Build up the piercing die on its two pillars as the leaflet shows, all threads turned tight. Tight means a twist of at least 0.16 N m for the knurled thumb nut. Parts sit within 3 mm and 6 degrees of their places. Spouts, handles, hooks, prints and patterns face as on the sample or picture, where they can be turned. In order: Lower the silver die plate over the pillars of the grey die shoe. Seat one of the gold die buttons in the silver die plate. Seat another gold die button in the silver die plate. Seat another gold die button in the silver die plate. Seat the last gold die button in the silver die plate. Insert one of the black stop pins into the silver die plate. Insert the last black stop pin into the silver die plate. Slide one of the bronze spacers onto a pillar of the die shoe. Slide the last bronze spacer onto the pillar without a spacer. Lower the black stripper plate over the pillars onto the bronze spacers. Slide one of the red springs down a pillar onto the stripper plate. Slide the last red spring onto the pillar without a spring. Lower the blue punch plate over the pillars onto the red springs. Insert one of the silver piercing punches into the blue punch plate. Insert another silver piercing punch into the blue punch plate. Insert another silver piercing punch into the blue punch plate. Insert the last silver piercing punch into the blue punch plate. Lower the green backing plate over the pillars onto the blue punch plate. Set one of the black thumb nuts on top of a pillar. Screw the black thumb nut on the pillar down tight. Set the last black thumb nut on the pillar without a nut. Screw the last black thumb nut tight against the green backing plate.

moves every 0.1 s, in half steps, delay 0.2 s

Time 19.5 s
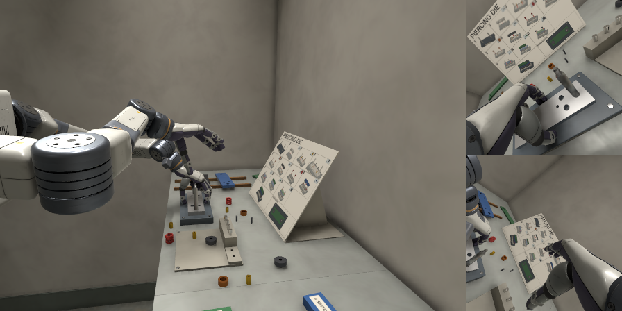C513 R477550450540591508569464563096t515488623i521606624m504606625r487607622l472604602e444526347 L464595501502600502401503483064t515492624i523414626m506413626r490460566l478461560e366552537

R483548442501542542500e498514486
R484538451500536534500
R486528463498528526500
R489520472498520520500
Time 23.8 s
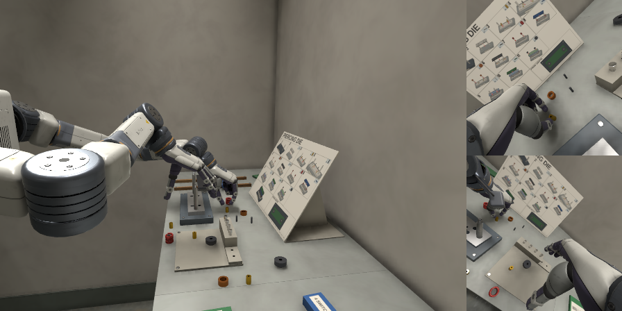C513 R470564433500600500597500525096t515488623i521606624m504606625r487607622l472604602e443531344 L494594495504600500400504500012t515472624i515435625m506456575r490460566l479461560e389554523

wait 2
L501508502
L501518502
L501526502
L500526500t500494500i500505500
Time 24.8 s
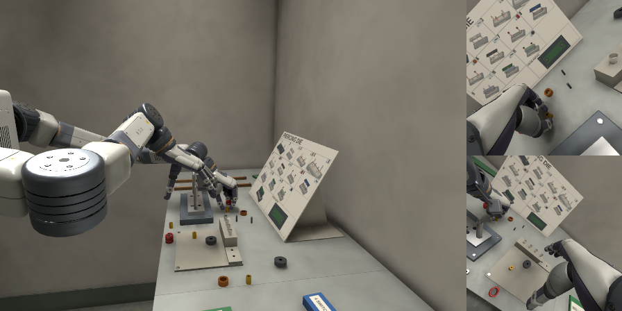C513 R470564433500600500597500525096t515488623i521606624m504606625r487607622l472604602e443531344 L494600495504600500400504500005t515468624i516439625m506456574r490460565l479461559e389556522

Lt500497499i500503499m499500500r500500501l501500500
Lt500493498i501507498m500500497r500500497l500500498
Li501508497r500500497l501500497
Lt501493498m500500497r500500497
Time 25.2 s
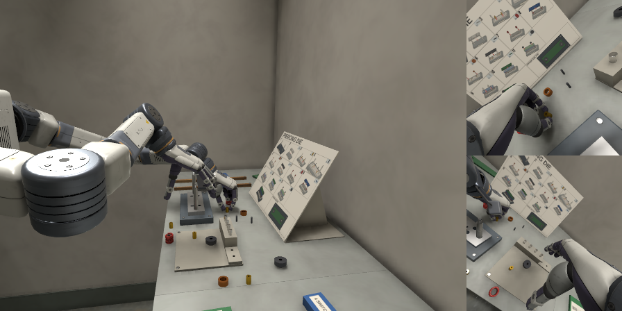C513 R470564433500600500597500525096t515488623i521606624m504606625r487607622l472604602e443531344 L494600495504600500400504500001t515465624i516442625m506456573r490460565l479461559e389556522

Lm500500497r500500497l501499497
Li501505499m500500497
Lm500500497r500500497l500500498
Lm500500497r500500497l500500498
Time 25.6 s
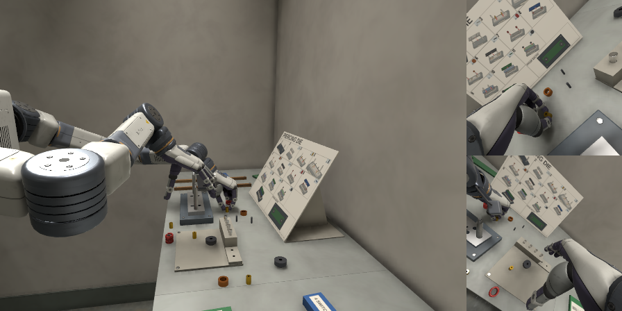C513 R470564433500600500597500525096t515488623i521606624m504606625r487607622l472604602e443531344 L494600495504600500400504500001t515465623i516442625m506456569r490460561l479460555e389556522

L500498500
L500490500i501506498m500500497r500499498l500499498
L497482499
L486472496m500500497r500499498e492486515
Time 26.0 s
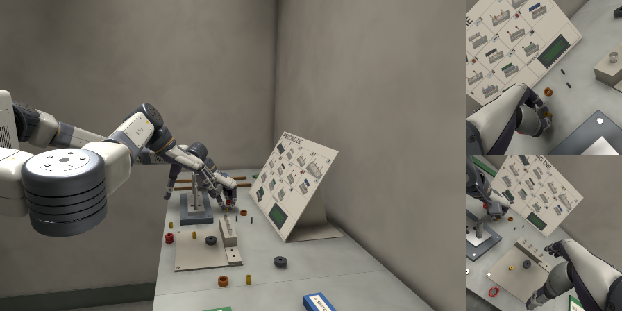C513 R470564433500600500597500525096t515488623i521606624m504606625r487607622l472604602e443531344 L494599495504600500400504500001t515465623i516442625m506456565r490459558l479460552e389556522

L468468491m500499498r499499499l500499499e479484526
L441464486
L419466478
L408468477t502493498r500498499
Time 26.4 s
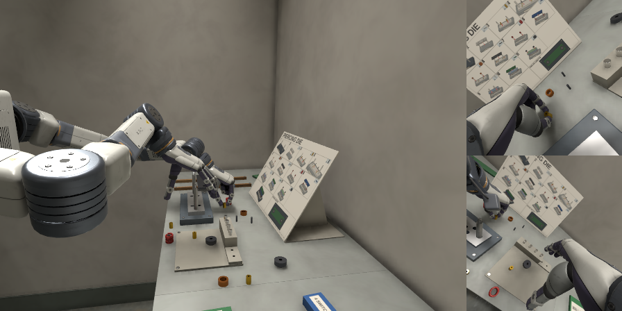C513 R471564433500600500597500526096t515488623i521606624m504606625r487607622l472604602e443531344 L488594494504600500400504500001t515465623i517442625m506455563r490459557l478458551e385554526

L413470478
L431480482
L453492486
L475508493
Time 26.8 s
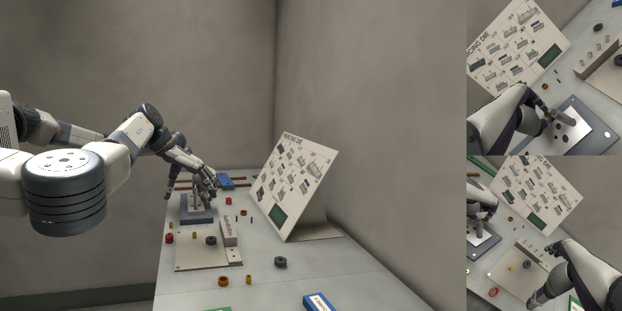C513 R470564433500600500597500526096t515488623i521606624m504606625r487607622l472604602e443531344 L472588490505600500400505500001t515465623i517442625m506455563r490457556l478458551e375552533

L491514497
L498512501
hold
L500502500
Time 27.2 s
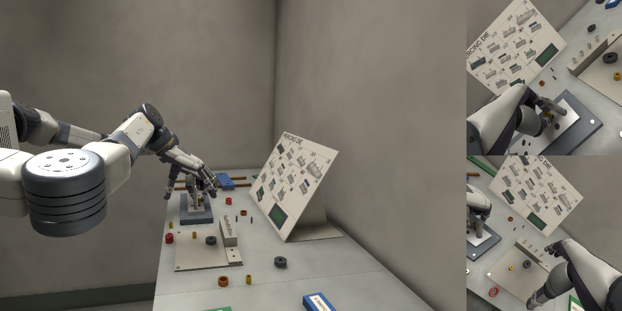C513 R470564433500600500597500525096t515488623i521606624m504606625r487607622l472604602e443531344 L469590489504600500400504500001t515465623i517442625m506455563r490457556l478458551e373553534

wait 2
L500500500501500497500
L500502500501500496500
L498504501
L499506503499500496500
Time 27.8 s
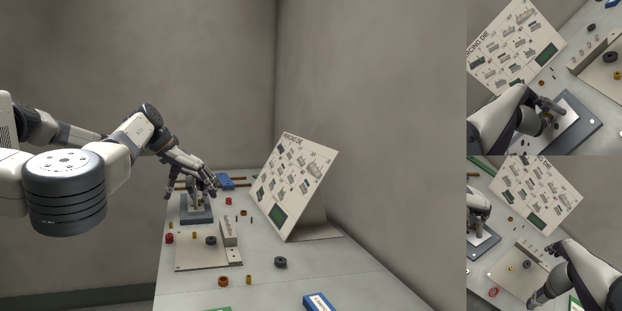C513 R470564433500600500597500525096t515488623i521606624m504606625r487607622l472604602e443531344 L469590489506600500400506500001t515465623i517442625m506455563r490457556l478458551e373553534

L497506503491500486500
L495504504483500474500
L492504507476500464500t503493498i500506498
L490502507476500464500
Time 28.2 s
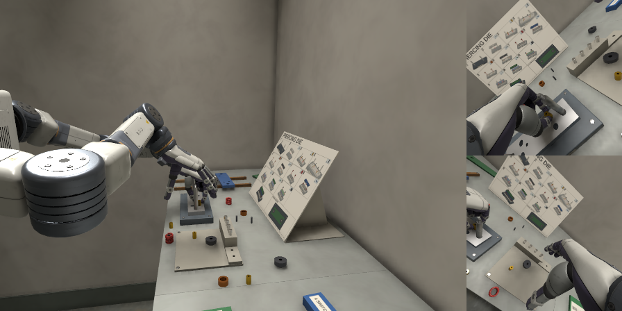C513 R471564433500600500597500525096t515488623i521606624m504606625r487607622l472604602e443531344 L469591489514599495401514500001t515464623i517442625m506455563r490457556l478458551e368554536

L490504507481500475500t502496499i500503499
L491502505493500492500t501497500i500502500m500501502r500501502l501501501
L500502500507500510500m500501503l501501502
L507500496519500525500t500497500i501504499m500501503r500501503
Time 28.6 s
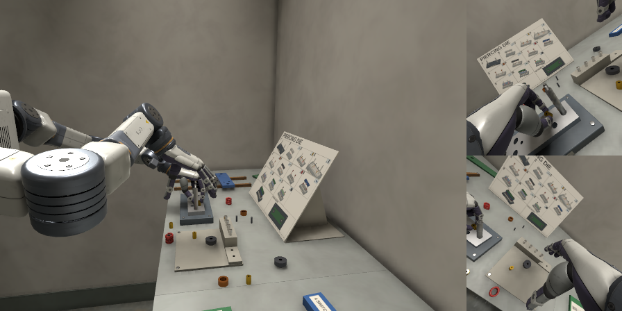C513 R470564433500600500597500526096t515488623i521606624m504606625r487607622l472604602e443531344 L468591490530594484405530497001t517465624i516441625m506455563r490457556l478459551e358555538

L512500492523500532500t500496499i501506498
L512500492524500534500l500500501
L508498493516500524500t500495499
L504498494509500514500
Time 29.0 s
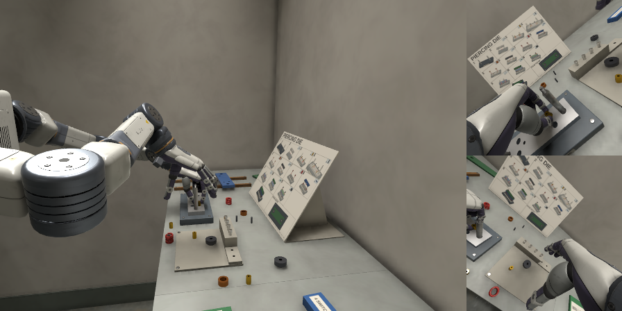C513 R470564433500600500597500525096t515488623i521606624m504606625r487607622l472604602e443531344 L469592490510599498401510500001t517465624i516442625m506456566r490458559l479459554e368554535

L502502499504500505500
Lt500494498r500500499
L500504500l500500499
Li501506499
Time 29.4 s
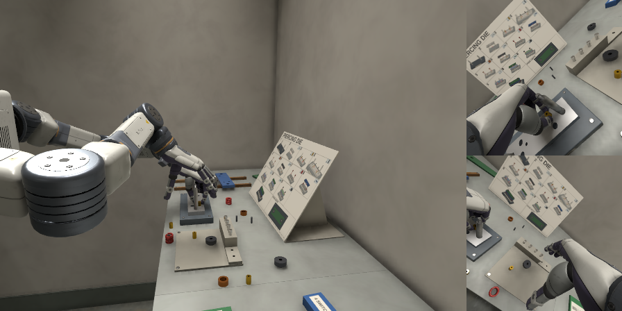C513 R470564433500600500597500526096t515488623i521606624m504606625r487607622l472604602e443531344 L469592489506600501400506500001t516465624i516442625m506456566r490458559l478459554e372554534

Lt500494498i501506498m500499499
hold
Li501507498
L500500500r500499499
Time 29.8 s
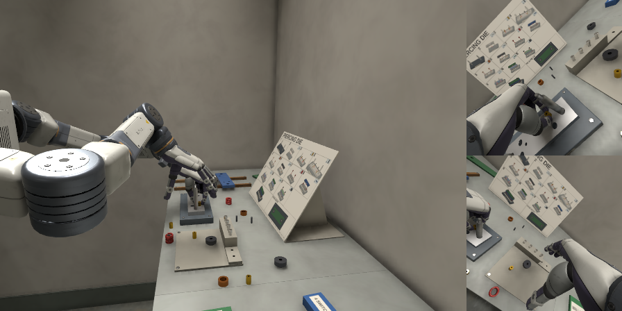C513 R470564433500600500597500525096t515488623i521606624m504606625r487607622l472604602e443531344 L469592489506600500400506500001t516464624i516442625m506455565r490458558l478459553e372554534

L500496500
L500494500
L500492500
L499494503496500493500
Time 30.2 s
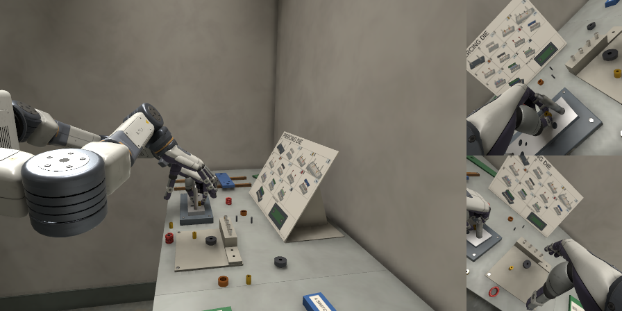C513 R470564433500600500597500525096t515488623i521606624m504606625r487607622l472604602e443531344 L469591489506600500400506500001t516464624i516442626m507455565r490457558l478459553e372554534

L495498504485500480500e459496517
L492504507478500469500
L490506507473500462500
L490506507479500469500t501493498m500500499l501499499
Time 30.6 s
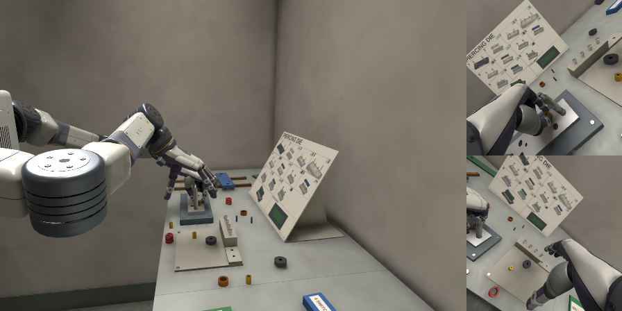C513 R471564433500600500597500525096t515488623i521606624m504606625r487607622l472604602e443531344 L469591489517598493401517499001t516464624i516442626m507455565r490457558l478459553e366553536

L491504505
L497502503501500502500t501492498i501508497m500500499r500500499
L504500499512500519500t501494499i501507498
L509500495520500529500t500497499i500504498
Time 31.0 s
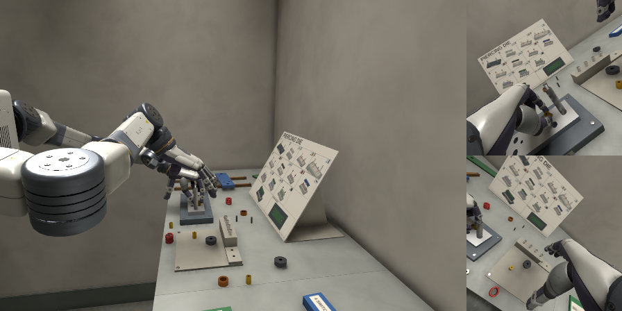C513 R470564433500600500597500525096t515488623i521606624m504606625r487607622l472604602e443531344 L468591490528595485404528498000t516464624i516442625m507455564r490457557l479458552e358554538

L512500492524500534500i500504499m500501502r500501501l500501501
L510500491520500529500t501496499r500501502l500501502
L508498493515500520500m500500503r500501502
L505500496
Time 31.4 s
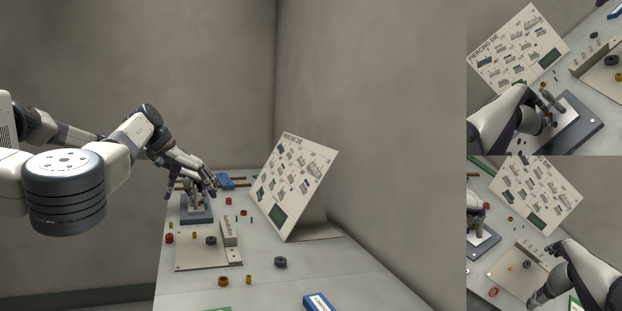C513 R470564433500600500597500525096t515488623i521606624m504606625r487607622l472604602e443531344 L469592490510599497401510500001t515465624i516442625m507456566r490458558l479459553e369553535

L501504497i500503499m500500501
Lr500500501l500500501
hold
Lt501494498i501504498
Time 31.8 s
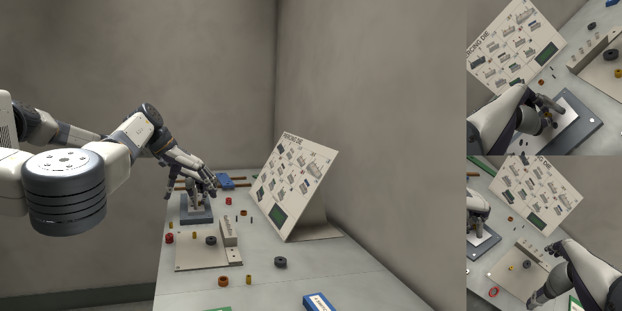C513 R470564433500600500597500526096t515488623i521606624m504606625r487607622l472604602e443531344 L469592489506600501400506500001t516465624i516442625m507456567r490459560l478460554e372553534

Li501505498l501500500
Lt501493498i501506498m500500499r500500499l501500499
L502502499t501494499i501505499l500500499
Lt500498500i500501500
L502500499t500501500i500499500m500500501r500500501l500500501
L500498500t500503500i499497500m500500501r500500501l500500501
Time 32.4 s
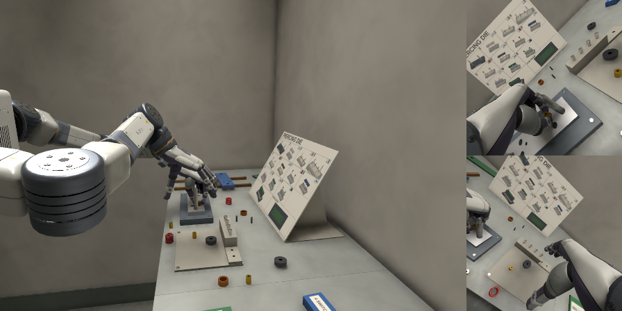C513 R470564433500600500597500526096t515488623i521606624m504606625r487607622l472604602e443531344 L469592489507600501400507500001t516465624i516442625m507456567r490459559l478460554e372553534

L500494500
L502480499499500503500t500502500i500498500
L502468499499500504500i500498500m500500502r500500502l500500501
L502472499t500501500l500500502
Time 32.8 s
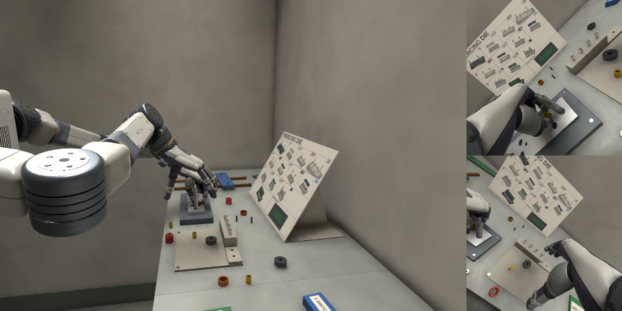C513 R471564433500600500597500525096t515488623i521606624m504606625r487607622l472604602e443531344 L469591489506600501400506500005t516468625i516440625m507456568r490459560l478460555e372553534

Lm500500502r499500503
Li500499500m500500502l500500502
Lr500500502
Lm499500502r500500502l500500501
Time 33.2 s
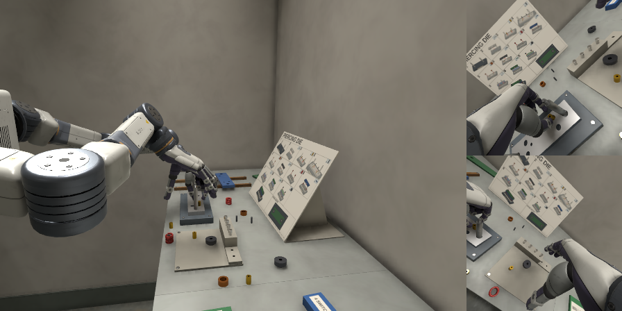C513 R470564433500600500597500525096t515488623i521606624m504606625r487607622l472604602e443531344 L469587489504600500400504500007t515468624i516438625m507456570r490459563l478460556e374552534

Lt500495500i500504500m499501504r500501502l501501502
Lr500501502
Lt499495500i500505500m500500502
Lt499495500i500505500
Lt500495500i501505500
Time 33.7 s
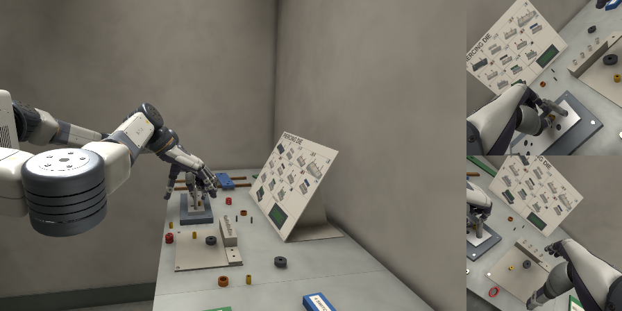C513 R470564433500600500597500525096t515488623i521606624m504606625r487607622l472604602e443531344 L469587489504600500400504500001t515465625i516441625m506457574r490460566l479461559e374552534

Lt500495500i500505500
Lt500498500i500504500
Lt500494498i501506498m500500499r500500499l500500499
L500506500t501490496i502510496m500500497r500500497l500500497
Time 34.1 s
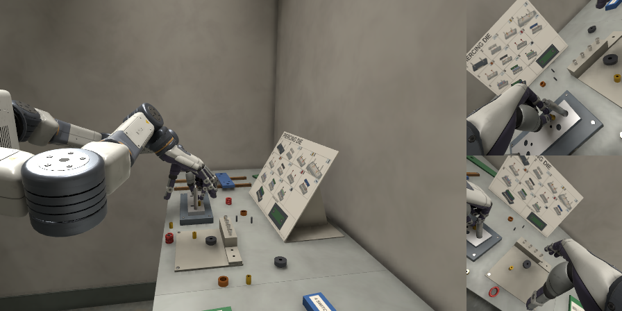C513 R470564433500600500597500525096t515488623i521606624m504606625r487607622l472604602e443531344 L469587489504600500400504500000t515460625i516446626m506456574r490460566l479461559e374552534

L500516500t501493498i501506498l501500497
L500524500t501495499i501505499m500500497r500500497
L500526500m500500497r500500497l500499498
L500532500t501493498i501507498m500500497r500499498
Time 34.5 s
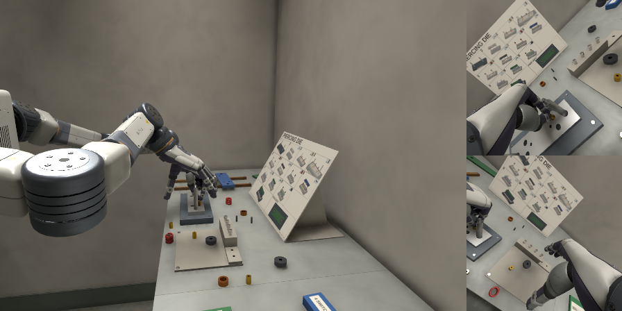C513 R470564433500600500597500525096t515488623i521606624m504606625r487607622l472604602e443531344 L469589489504600500400504500000t515458624i517447626m506456572r490460563l479461557e373552534

L500542500t501491497i501510496m500500497r500499498l500499498
L501546502i501509497m500500497r500499498l500499498
L501550502t502490497i502510496m500500497r500499497l500499498
L498548507m500500497l500499498
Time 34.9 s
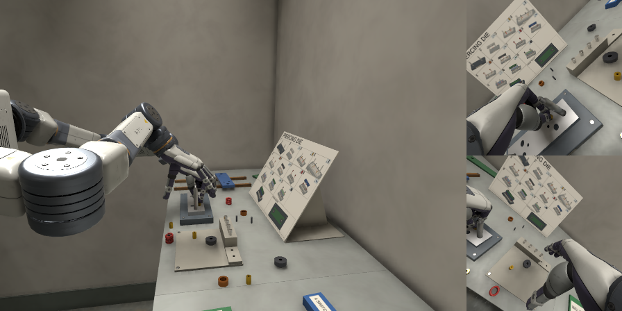C513 R470564433501600500597499526096t515488623i521606624m504606625r487607622l472604602e443531344 L470591489506600500400506500000t514457624i516447626m506456567r490459560l478459554e373554533

L493544517r500499497
L489544518m500499498l500500498
L487544511500500506500
L485544501m500499498r499499499
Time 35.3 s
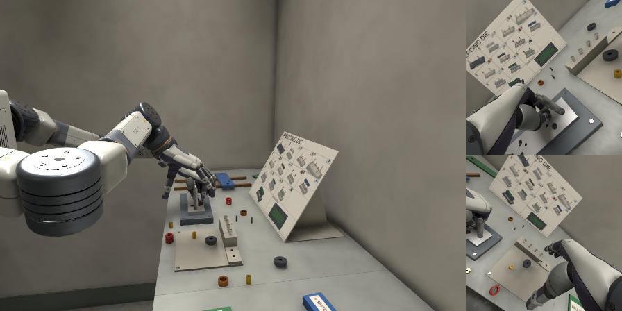C513 R470564432501600500597499525096t515488623i521606624m504606625r487607622l472604602e443531344 L469592489507600500400507500000t515456624i517446626m506456565r490458557l478458552e371554534

L487542492
L491542486
L498542482t500495498
L505542482
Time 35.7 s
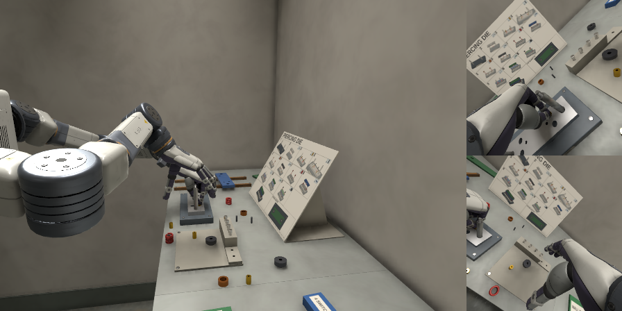C513 R470564433501600500597499525096t515488623i521606624m504606625r487607622l472604602e443531344 L468592489508600500400508500000t515453623i516446626m506455563r489457556l478458551e371554534

L510542484
L514542491
L517542501
L517542513
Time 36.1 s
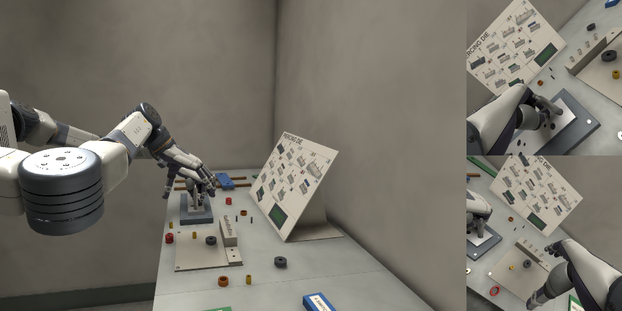C513 R469564433501600500597499526096t515488623i521606624m504606625r487607622l472604602e443531344 L469592487507600501400507500000t509456623i517449625m506455562r489457556l478458551e374555532

L515542520i500504499e496502501
L508544525e489500506
L502544527
L493544525
